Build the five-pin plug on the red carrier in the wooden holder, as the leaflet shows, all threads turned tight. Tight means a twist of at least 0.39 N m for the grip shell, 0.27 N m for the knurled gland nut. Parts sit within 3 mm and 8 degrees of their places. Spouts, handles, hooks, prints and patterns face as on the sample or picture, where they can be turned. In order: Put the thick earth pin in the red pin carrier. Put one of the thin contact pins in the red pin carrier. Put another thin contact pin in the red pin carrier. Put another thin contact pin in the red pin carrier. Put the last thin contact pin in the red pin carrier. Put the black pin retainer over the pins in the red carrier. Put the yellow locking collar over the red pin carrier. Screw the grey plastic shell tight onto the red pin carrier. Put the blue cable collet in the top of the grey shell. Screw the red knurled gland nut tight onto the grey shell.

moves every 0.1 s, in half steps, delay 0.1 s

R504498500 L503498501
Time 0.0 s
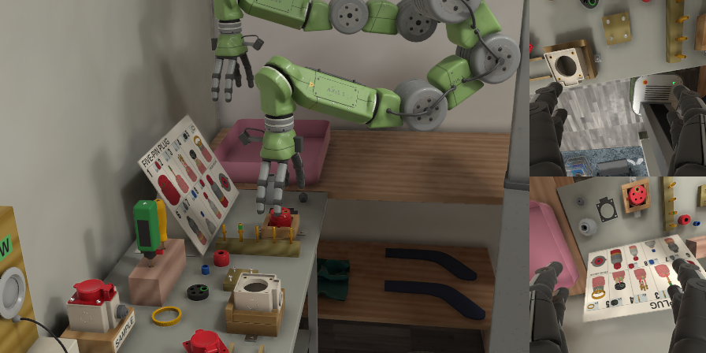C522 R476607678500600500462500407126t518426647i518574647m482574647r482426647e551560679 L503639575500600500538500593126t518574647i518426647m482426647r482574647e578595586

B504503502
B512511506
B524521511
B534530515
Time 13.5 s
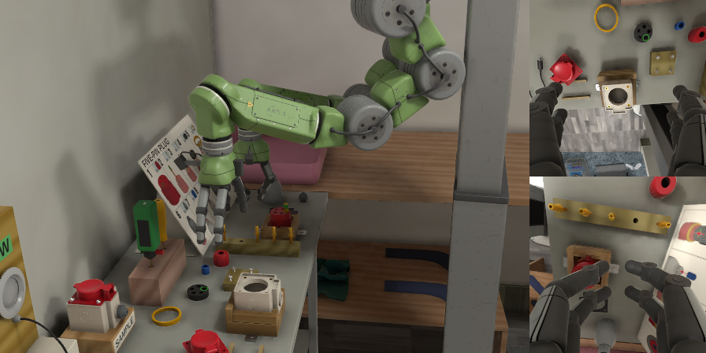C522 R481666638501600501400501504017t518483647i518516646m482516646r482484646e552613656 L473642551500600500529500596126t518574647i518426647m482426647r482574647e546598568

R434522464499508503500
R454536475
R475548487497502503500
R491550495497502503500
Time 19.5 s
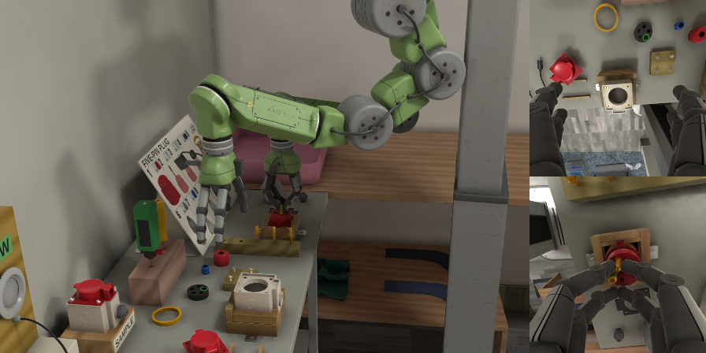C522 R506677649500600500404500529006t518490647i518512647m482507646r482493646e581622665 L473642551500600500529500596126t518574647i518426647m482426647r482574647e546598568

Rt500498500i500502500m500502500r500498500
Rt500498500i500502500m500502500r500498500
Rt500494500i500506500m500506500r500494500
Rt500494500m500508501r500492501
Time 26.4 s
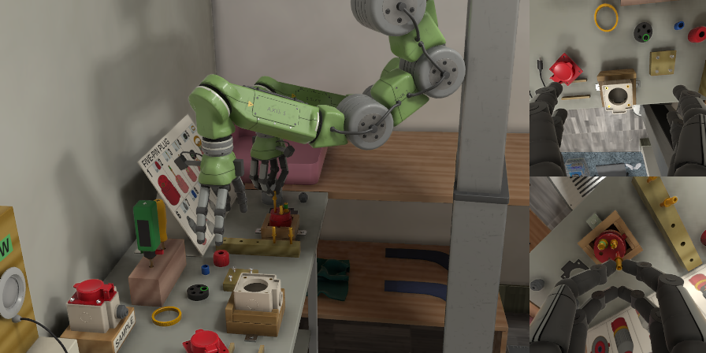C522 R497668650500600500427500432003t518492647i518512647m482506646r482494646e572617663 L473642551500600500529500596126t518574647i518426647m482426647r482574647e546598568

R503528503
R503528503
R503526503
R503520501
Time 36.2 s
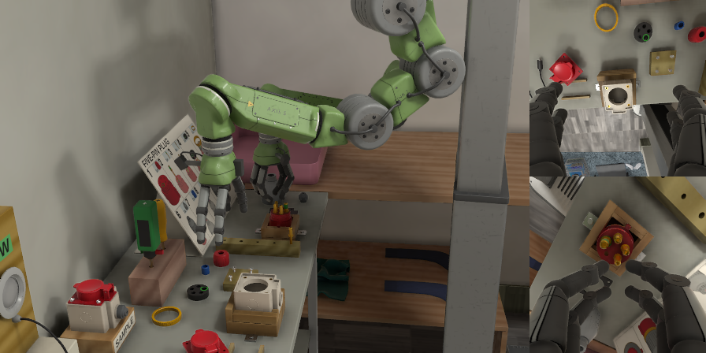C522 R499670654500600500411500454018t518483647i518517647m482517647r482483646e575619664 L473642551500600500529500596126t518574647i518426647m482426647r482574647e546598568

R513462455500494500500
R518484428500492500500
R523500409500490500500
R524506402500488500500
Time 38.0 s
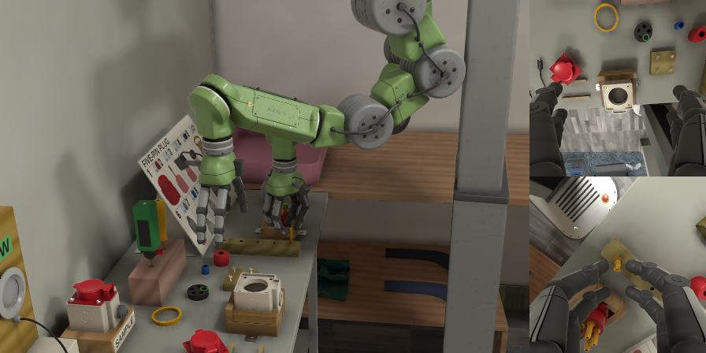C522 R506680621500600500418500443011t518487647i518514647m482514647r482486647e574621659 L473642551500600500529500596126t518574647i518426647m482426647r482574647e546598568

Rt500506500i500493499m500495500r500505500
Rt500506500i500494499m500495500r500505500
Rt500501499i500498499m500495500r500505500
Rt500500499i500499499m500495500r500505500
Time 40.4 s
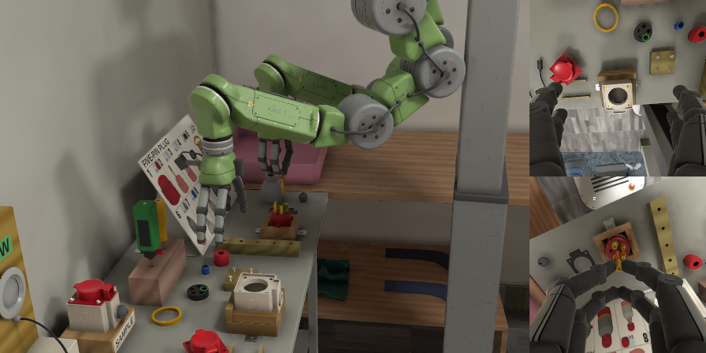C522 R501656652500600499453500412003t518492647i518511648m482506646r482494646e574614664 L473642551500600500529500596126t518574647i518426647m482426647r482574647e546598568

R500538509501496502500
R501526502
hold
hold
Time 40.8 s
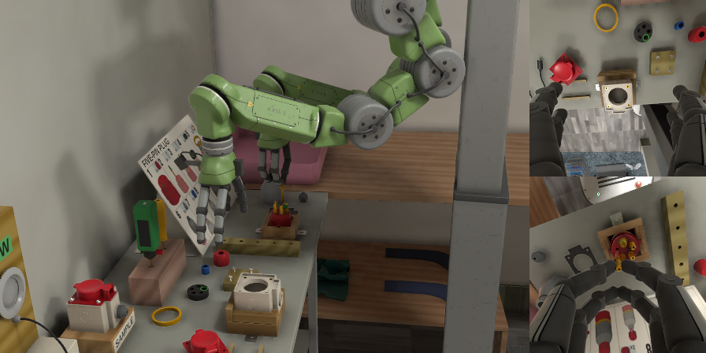C522 R501661653500600500455500411003t518492647i518511648m482506646r482494646e575616664 L473642551500600500529500596126t518574647i518426647m482426647r482574647e546598568

hold
R503512501
R503524501
R503524501
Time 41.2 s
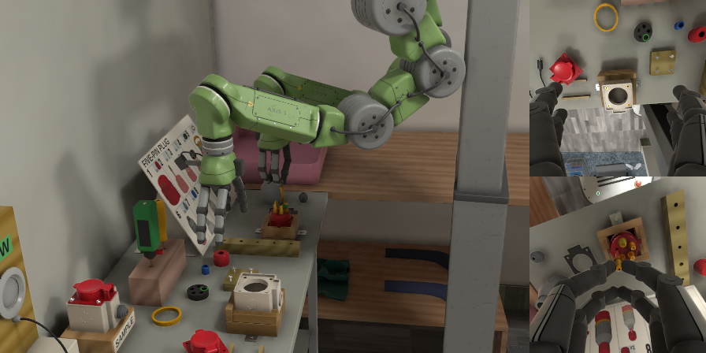C522 R501664653500600500455500411003t518492647i518511648m482506646r482494646e576617664 L473642551500600500529500596126t518574647i518426647m482426647r482574647e546598568

R503520501500500500500t500508497i500486494
R503522501
R503526501
R503530503
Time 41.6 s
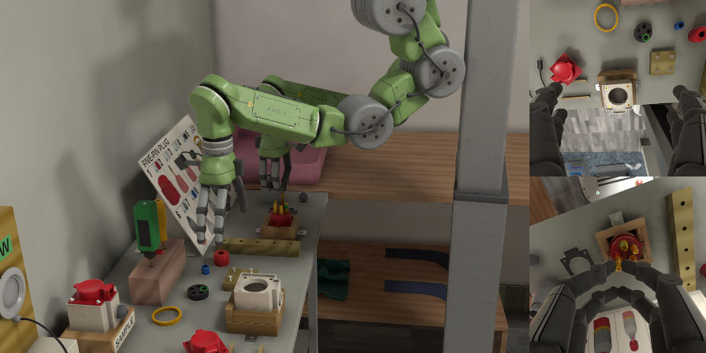C522 R501669653500600500455500411003t518492647i518511647m482506646r482494646e577618664 L473642551500600500529500596126t518574647i518426647m482426647r482574647e546598568

R503532503
R503530501
R503526501
R503514501
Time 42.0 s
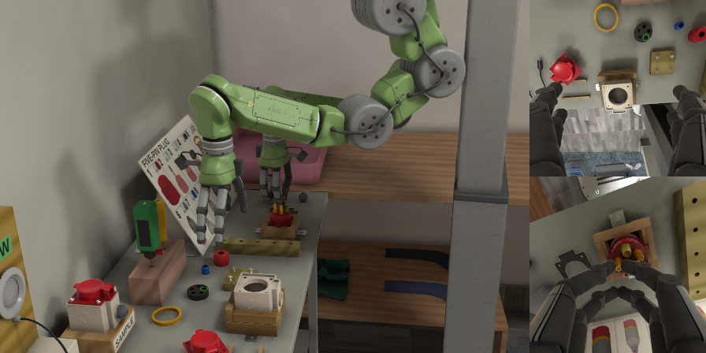C522 R501676654500600500455500411003t518492647i518511647m482506646r482494646e577619665 L473642551500600500529500596126t518574647i518426647m482426647r482574647e546598568

hold
hold
hold
Rt500504498i500493497m500496498r500504498
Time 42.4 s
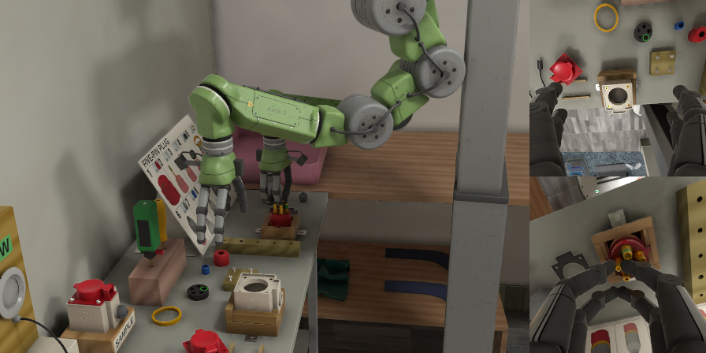C522 R501676654500600500455500411003t518492647i518511647m482506646r482494646e578620665 L473642551500600500529500596126t518574647i518426647m482426647r482574647e546598568

R503500501t501500500i500499500m500499500r500501500
Rt500499500i500501500m500501500r500499500
Rt500499500i500502500m500502500r500498500
Rt500498500i500502500m500502500r500498500
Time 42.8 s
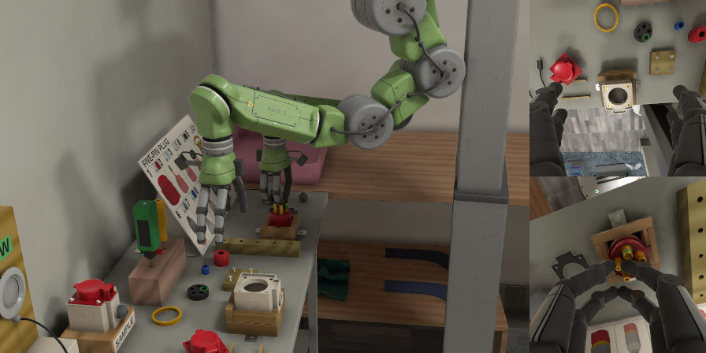C522 R501676654500600500455500411007t519490648i518513648m482508646r482493646e578620665 L473642551500600500529500596126t518574647i518426647m482426647r482574647e546598568

Rt500497500i500503500m500503500r500497500
Rt500495499i500505499m500505500r500495500
Rt500497499i500504499m500505500r500495500
Ri500502499
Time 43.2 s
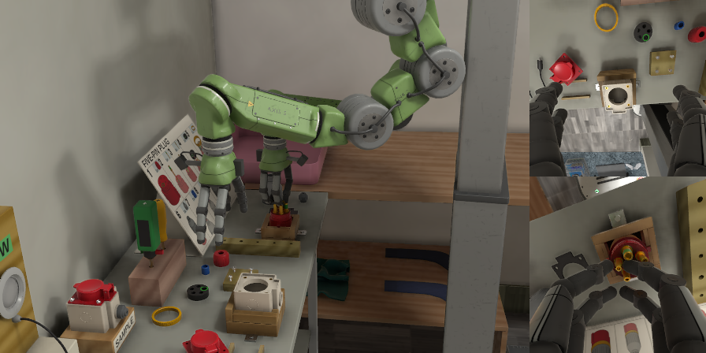C522 R501676654500600500455500411013t519486647i518515647m482511646r482489646e578620665 L473642551500600500529500596126t518574647i518426647m482426647r482574647e546598568

hold
Rr500499501
hold
Ri500499500
hold
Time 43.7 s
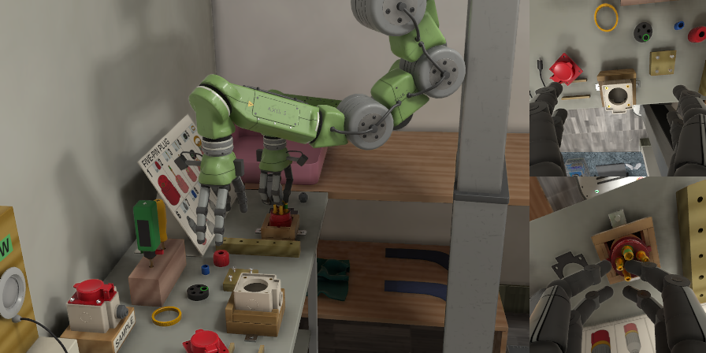C522 R501676654500600500455500411015t519485647i518516646m482514646r482486647e578620665 L473642551500600500529500596126t518574647i518426647m482426647r482574647e546598568

hold
hold
R503472501 L493508514500506500500t500496500i500504500m500504500r500496500
R501444506 L482518528500514500500t500490500i500510500m500510500r500490500
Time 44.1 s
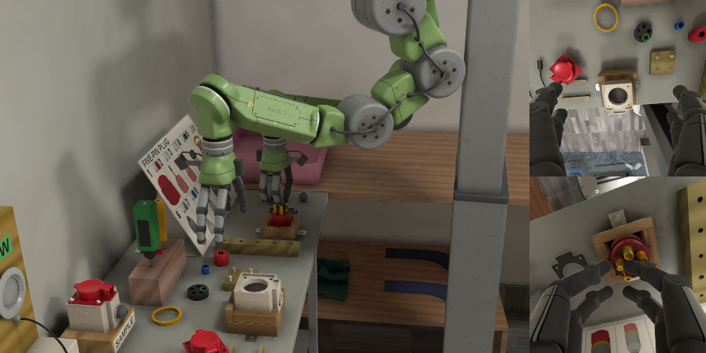C522 R502674654500600500455500411014t519485647i518515646m482514646r482486647e578619665 L473642552500600500531500595126t518573647i518427647m482427647r482573647e545598569

R498436525 L471528537500520500500t500488500i500512500m500512500r500488500
R496446545i500499500 L463534545501524502500t500490500i500511500m500511500r500489500
R493464573m500501500 L458540554501528502500t500493500i500511500m500511500r500489500
R492480595 L456544559501530502500t500494500i500511500m500511500r500489500
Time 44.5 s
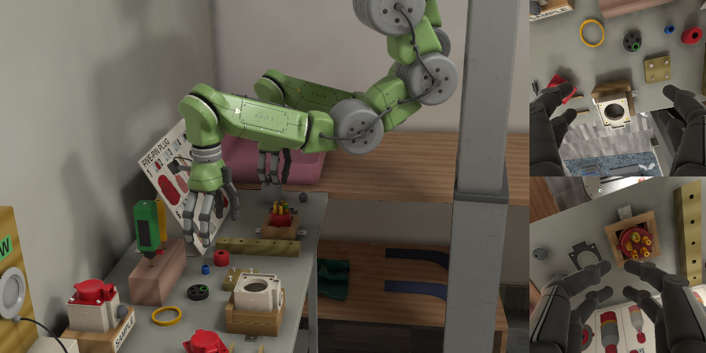C522 R500663663499600499455499411013t519485647i518515646m482514646r482486647e576617665 L465650561501600500547500588102t518560647i518441647m482441647r482559647e540601569

R495488607 L456550559501530502500t500495500i500511500m500511500r500489500
R499490610 L461556555501528502500t500494500i500511500m500511500r500489500
R504490612502500499500 L469566542501522502500t500493500i500511500m500511500r500489500
R508490610 L478574529501516502500t500492500i500511500m500511500r500489500
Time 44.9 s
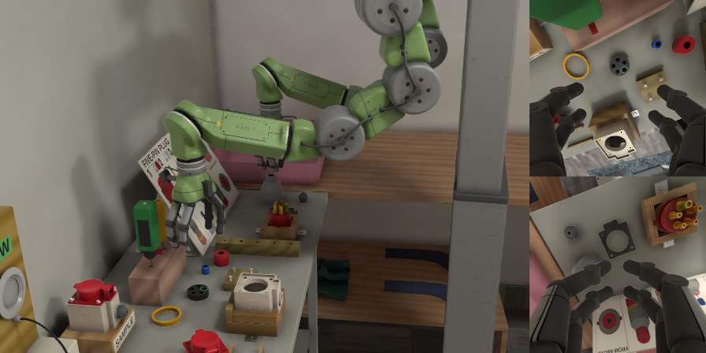C522 R500661689500600499455499411013t519485647i518515646m482515646r482486647e573615669 L455665573501600500565499576079t518551647i518456647m482456647r482544647e532605571

R513490608 L490580517501510502500t500492500i500512500m500512500r500488500
R515490603 L497580508t500491500i500510500m500510500r500490500
R514492581 L501574502t500491500i500505500m500505500r500495500
R510494557 L502562499t500491500i500503500m500503500r500497500
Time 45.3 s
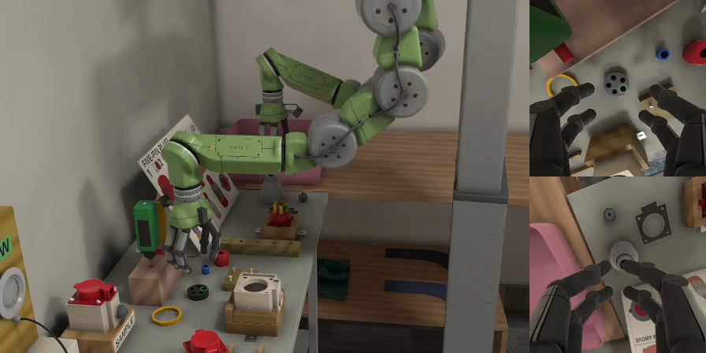C522 R502659709500600499455499411013t519485647i518515646m482515646r482486647e569613674 L454681575501600500567499574058t518540647i518466647m482466647r482534647e530609572

R507496530 L503548497499500503500t500500499i500503500m500502500r500497500
L503534497t500494499i500512498m500512498r500488498
L504520498t500497500i500501500m500501500r500499500
Lt500495500
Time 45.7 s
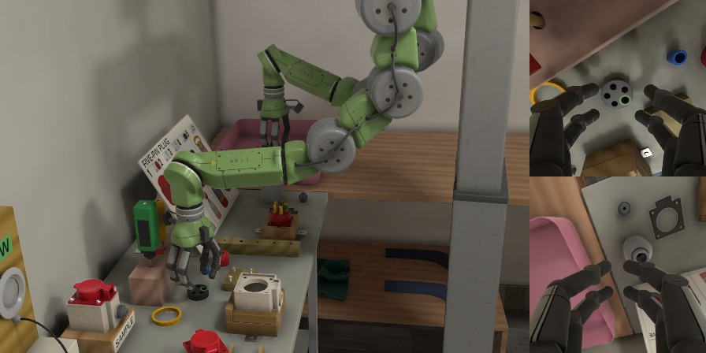C522 R502659711500600500455500411013t519485647i518515646m482515646r482486647e569613675 L454688574500600500567500574047t518535646i518472646m482472646r482528646e530611572

R502500499 Lt500497501
Lt500498500
hold
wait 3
R501500497
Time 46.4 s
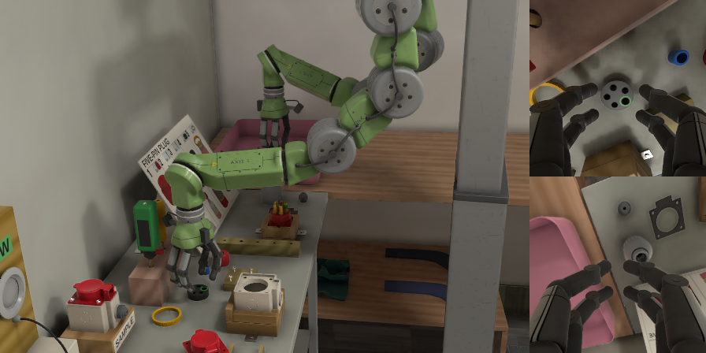C522 R502659711500600500455500411013t519485647i518515646m482515646r482486647e569613675 L454688575500600500567500574048t518533647i518468647m482468647r482532647e530611572

hold
R502498499
hold
L504506498
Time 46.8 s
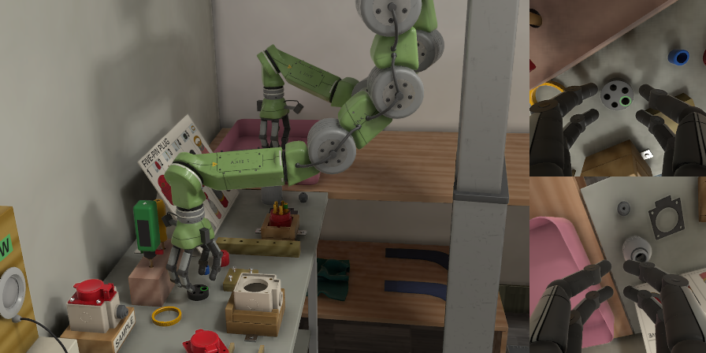C522 R502659711500600500455500411013t519485647i518515646m482515646r482486647e569613675 L454688575500600500567500574048t518533647i518468647m482468647r482532647e530611572

L505522498
L505532496
L503530497
L502520499
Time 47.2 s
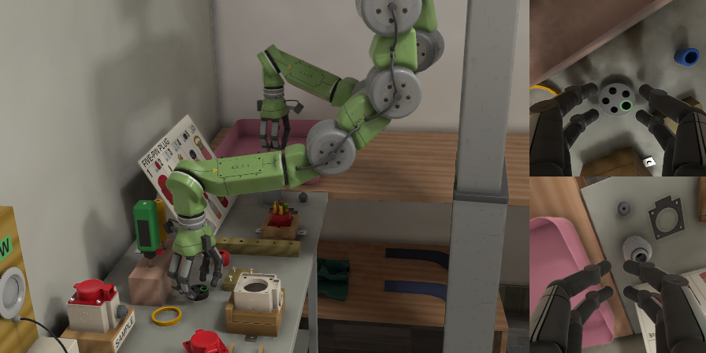C522 R502659711500600500455500411013t519485647i518515646m482515646r482486647e569613675 L454693574500600500567500574048t518533647i518468647m482468647r482532647e529612572

hold
hold
hold
Lt500495500i500506500m500505500r500494500
hold
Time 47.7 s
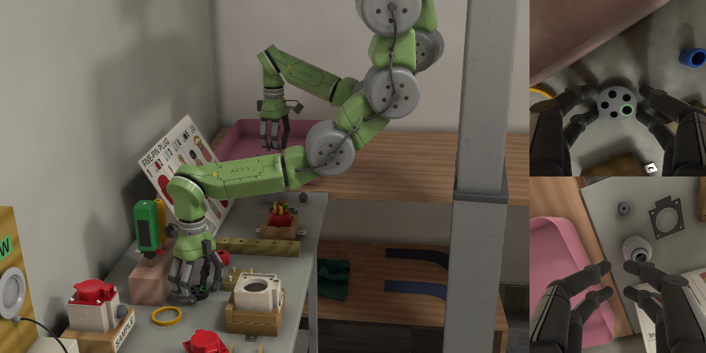C522 R502659711500600500455500411013t519485647i518515646m482515646r482486647e569613675 L454694574500600500567500574047t518532647i518469647m482468647r482531647e529612572

Lt500495500m500506500
Lt500495500i500506500m500506500r500494500
Lt500495500i500506500m500506500r500494500
Lt500495500i500506500m500506500r500498500
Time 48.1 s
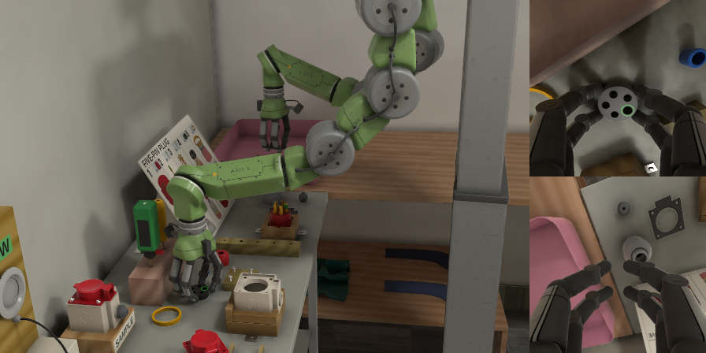C522 R502659711500600500455500411013t519485647i518515646m482515646r482486647e569613675 L454694574500600500567500574034t518525647i518475647m482475647r482525647e529612572

Lt500496499i500506498m500507498r500493498
Lt500490496i500516494m500516494r500484494
Lt500484494i500524490m500524490r500475490
Lt500483494i500524490m500524490r500474490
L503486501m500523491
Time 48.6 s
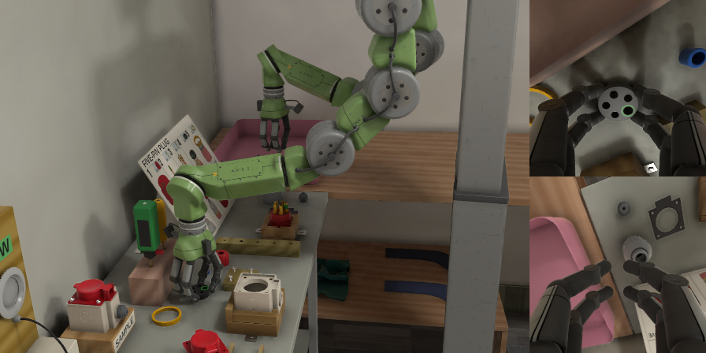C522 R502659711500600500455500411013t519485647i518515646m482515646r482486647e569613675 L454694574500600500567500574030t519524646i518478646m482478646r482524646e529612572

L503462503e509500500
Re500494500 L510444513500502500500e517502503
L522440530500506500500e525498506
L536446552500510500500
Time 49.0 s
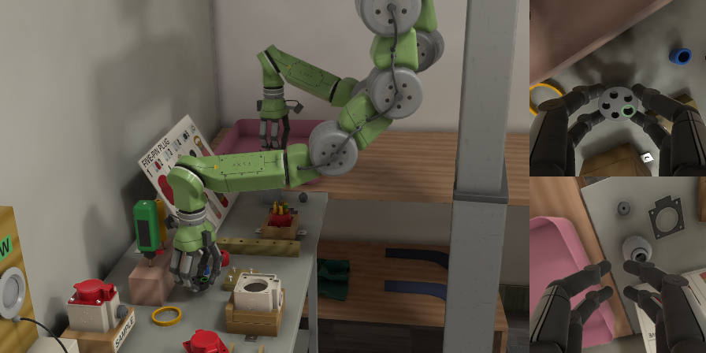C522 R502659711500600500455500411013t519485647i518515646m482515646r482486647e569612675 L456686576499600500568501574030t519523646i518478646m482478646r482523646e533612573

L549458570502514499500
L556468580501516497500
L557470584499516498500
L558470586500516500500
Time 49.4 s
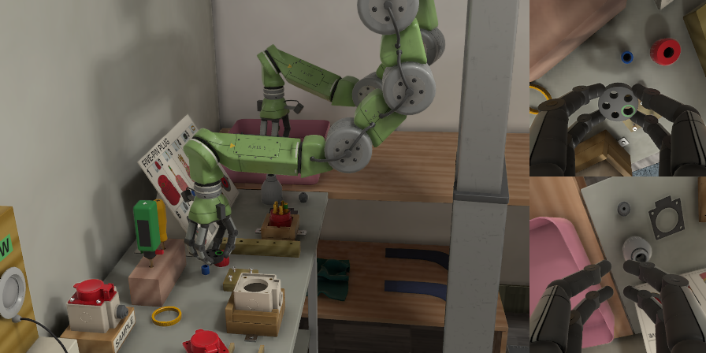C522 R502659711500600500455500411013t519485647i518515646m482515646r482486647e569611675 L467677593499600499576501565030t519523646i518478646m482478646r482523646e542611575

L558470586502516499500
L557470584501516497500
L557470584501516497500
L557470584502516499500
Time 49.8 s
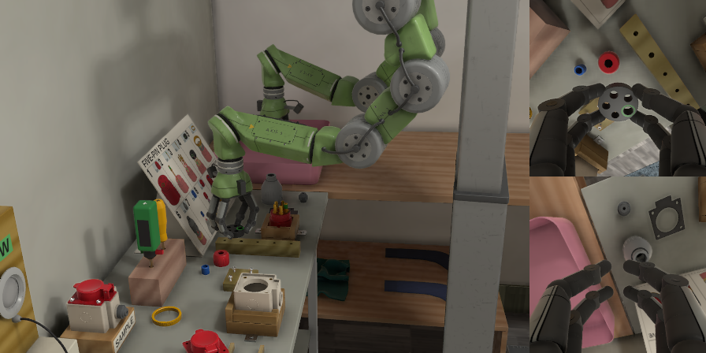C522 R502659711500600500455500411013t519485647i518515646m482515646r482486647e569611675 L479670611499600499583501556030t519523646i518478646m482478646r482523646e548609576

L558468586502516499500
L558468586501514497500
L558470586501516497500
L557470584502516499500
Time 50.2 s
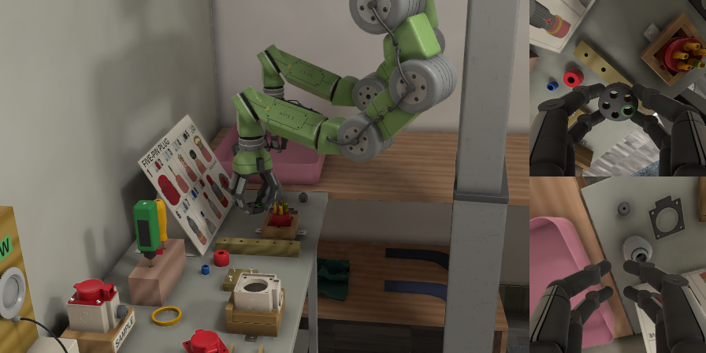C522 R502659711500600500455500411013t519485647i518515646m482515646r482486647e569611675 L490664627499600499588501547030t519523646i518478646m482478646r482523646e549607579

L556470582502516499500
L550480572501514497500
L541498558501510497500e494502525
L529518540502506499500
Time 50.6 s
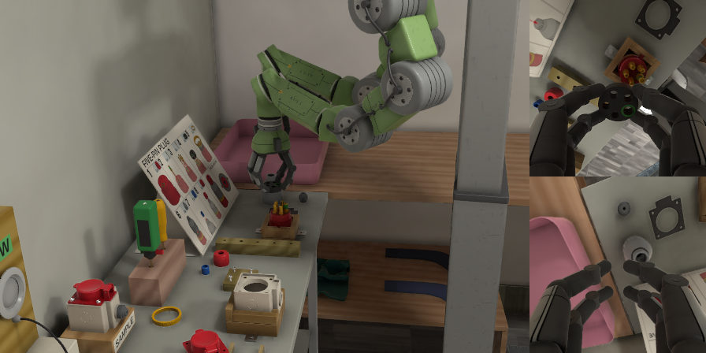C522 R502659711500600500455500411013t519485647i518515646m482515646r482486647e569612675 L501660644500600499593500537030t519523646i518478646m482478646r482523646e547605584

L515534519502504499500
L507532506
L502518499
hold
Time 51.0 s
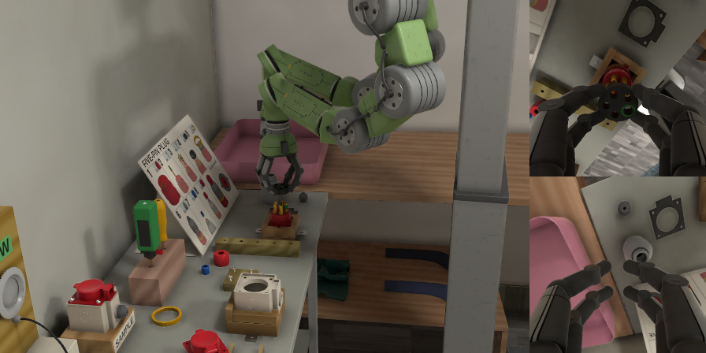C522 R502659711500600500455500411013t519485647i518515646m482515646r482486647e569612675 L504666648500600500594500535030t519523646i518478646m482478646r482523646e547607585

hold
hold
L501500497500502500500t499484494i501523492m501522492r501475491
L501506497500504500500
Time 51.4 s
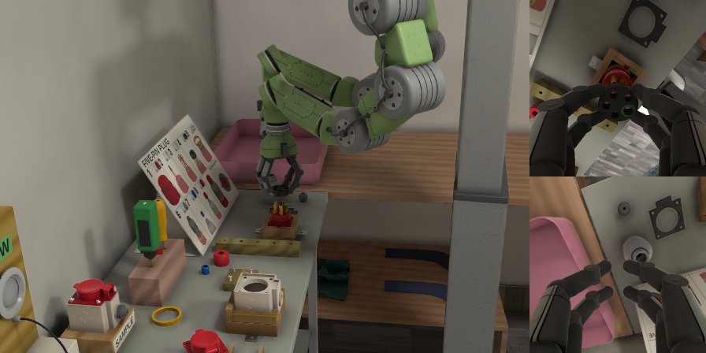C522 R502659711500600500455500411013t519485647i518515646m482515646r482486647e569612675 L503666648500600500594500534030t519523646i518478646m482478646r482523646e547607585

L498510496i501523492m501522492r501475491
L498510496501502502500i501523491m501522491r501475490
L501510497i501523491m501523491r501476490
L504510498i501523491m501523491r501476490
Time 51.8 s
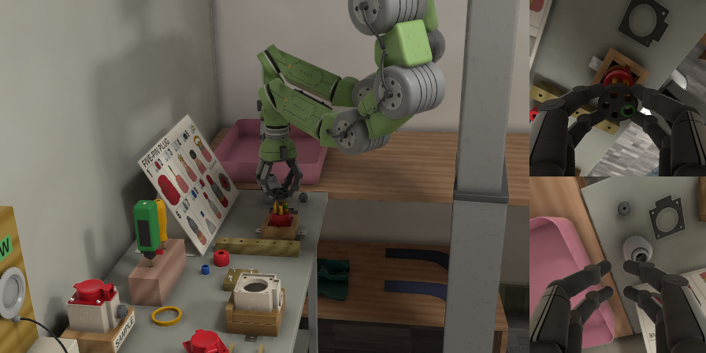C522 R502659711500600500455500411013t519485647i518515646m482515646r482486647e569612675 L503668648500600500594500533030t519523646i518477646m482477646r482523646e548608585

L502510499i501523491m501523491r501476490
L502510499i501523491m501523491r501476490
L501510497i501523491m501523492r501476491
L501510497i501523491m501523492r501476491
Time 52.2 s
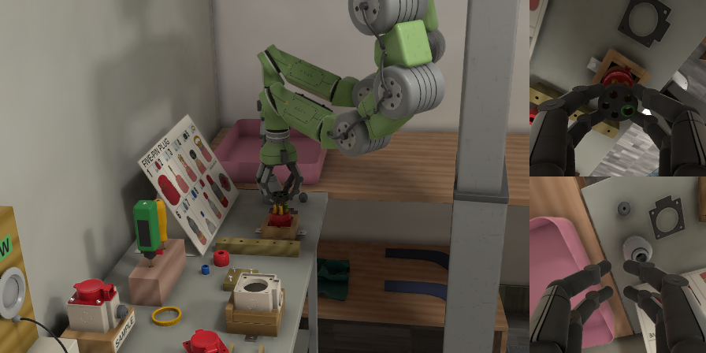C522 R502659711500600500455500411013t519485647i518515646m482515646r482486647e569612675 L503671648500600500594500533030t519523646i518477646m482477646r482523646e548608584

L501510497i501523491m501523492r501476491
L502510499i501523491m501523491r501476491
L502510499i501523491m501523491r501476491
L502510499i501523491m501523491r501476491
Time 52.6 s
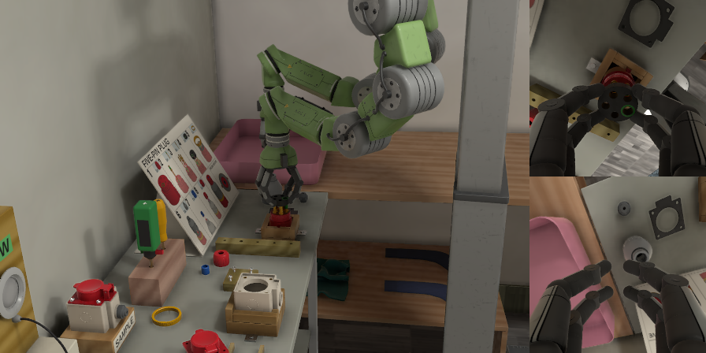C522 R502659711500600500455500411013t519485647i518515646m482515646r482486647e569612675 L503673648500600500594500533030t519523646i518477646m482477646r482523646e548609585

L501512497i502523491m502523491r502476491
L501512497i502523491m502523491r502476491
L501510497i502523491m502523491r502476491
L502508499i502523491m502523491r502476491
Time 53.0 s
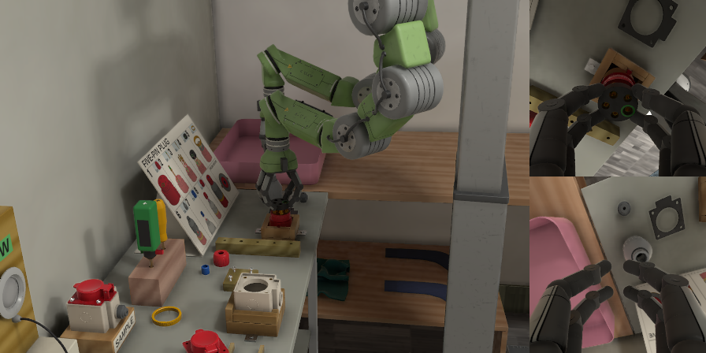C522 R502659711500600500455500411013t519485647i518515646m482515646r482486647e569612675 L503676648500600500594500533030t519523646i518477646m482477646r482523646e548610585

L502510499i502523491m502523491r502476491
L502510499i502523491m502523491r502476491
L501508497i502523491m502523491r502476491
Li502523491m502523491r502476491
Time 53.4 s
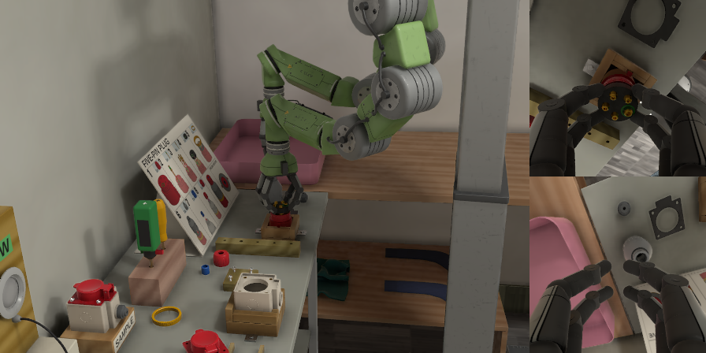C522 R502659711500600500455500411013t519485647i518515646m482515646r482486647e569612675 L503678648500600500594500533030t519523646i518477646m482477646r482523646e547610585

Li502523491m502523491r502476491
Li502523491m502523491r502476491
Li502523491m502523491r502476491
Li502523491m502523491r502476491
Lt499487495i502519493m502519493r502481493
Lt500495499i501508498m501507498r501492498
Lt500501500i500499500m500499500r500501500
Lt500501500i500499500m500499500r500501500
Lt500502500i500499500m500499500r500501500
Lt500502500i500499500m500498500r500502500
Lt500505500i500495500m500495500r500505500
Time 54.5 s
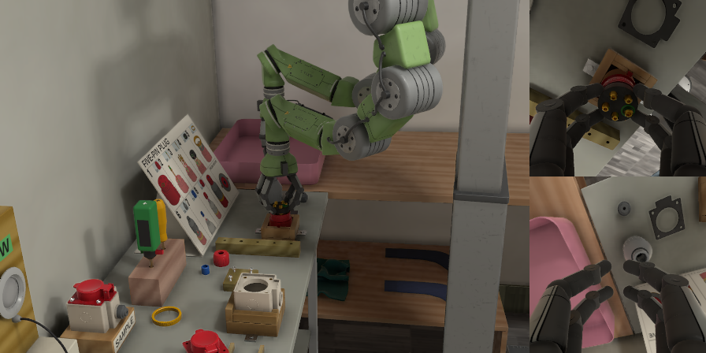C522 R502659711500600500455500411013t519485647i518515646m482515646r482486647e569612675 L503678648500600500594500533035t519526646i518475646m482475646r482525646e547610585

Lt499512500i500487500m500487500r500512500
Lt499513500i500484500m500486500r500514500
Lt499509500i500489500m500490500r500510500
Li500495500
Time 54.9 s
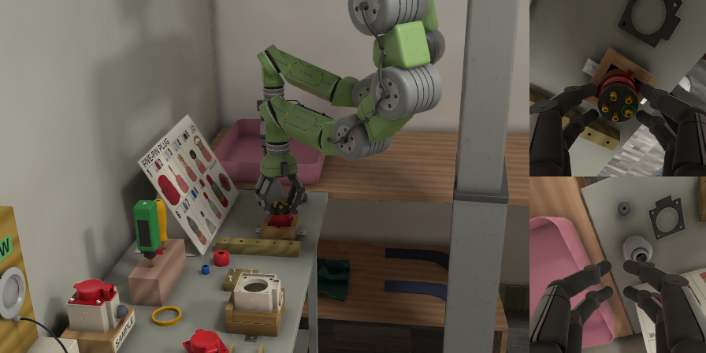C522 R502659711500600500455500411013t519485647i518515646m482515646r482486647e569612675 L503678648500600500594500533062t518539646i518461647m482462646r482538646e548610585

hold
L502496499
L502478499
L501456497
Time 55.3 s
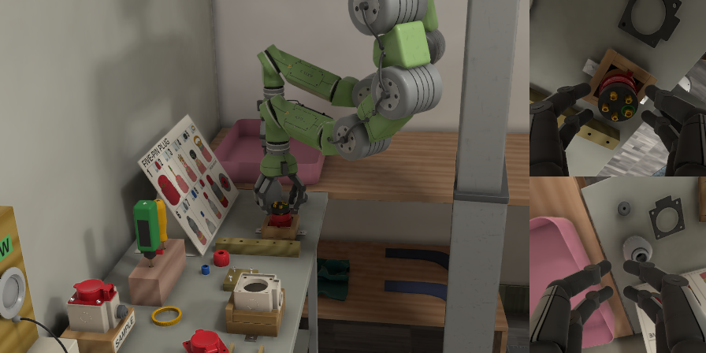C522 R502659711500600500455500411013t519485647i518515646m482515646r482486647e569612675 L503675648499600500594500533063t518540646i518460647m482461646r482539646e548610584

L491450491500498500500
L478458479499494498500
L456474465499490498500
L436486450500486500500
